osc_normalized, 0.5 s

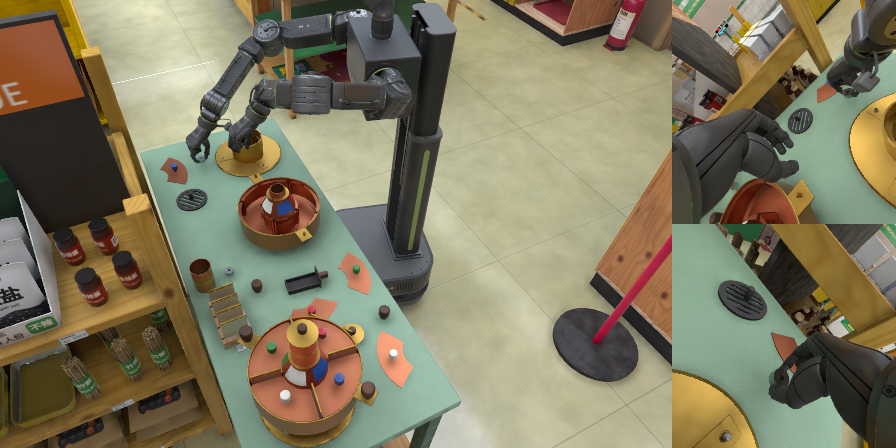R 656 -15 37, 1 0 -100, 87 49 0, 9, tips 13 24 104, 13 56 105, 6 37 53, -8 34 48, -18 34 43. L 507 121 173, 0 0 -100, -98 -20 0, 16, tips 13 -25 105, 20 -54 105, 5 -53 105, -9 -34 56, -18 -33 50. Base. Camera 453 1388 1170, -13 -66 -74, -98 18 1

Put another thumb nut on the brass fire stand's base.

[-0.316, -0.083, 0.088, 0.002, 0.002, 0.422, 1.00, 0.000, 0.000, 0.000, 0.000, 0.000, 0.000, 0.000, 0.000, 0.000, -0.006, 0.005, -0.006, 0.000, 0.000, 0.000, -0.001, -0.002, 0.001, 0.000, 0.000, 0.000, 0.60, 0.000, 0.000, 0.000, 0.000, 0.000, 0.000, 0.000, 0.000, 0.000, 0.000, 0.000, 0.000, 0.000, 0.000, 0.000, 0.000, 0.000, 0.000]
